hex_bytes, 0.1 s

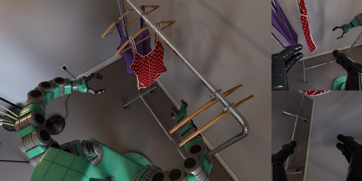R 156 1275 483, -4 72 70, 67 -50 55, 97, tips 0 -58 145, 12 56 147, -12 56 147. L -317 985 551, 83 48 29, 27 11 -96, 72, tips 0 47 146, 12 -42 147, -12 -42 147. Camera 2202, -10 89 44, 99 11 0

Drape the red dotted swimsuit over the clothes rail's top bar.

82E78C8DD8707928B439680080080080080080080080080086E7D684783B7F97CF7958007E680D8008327FF8008327FF
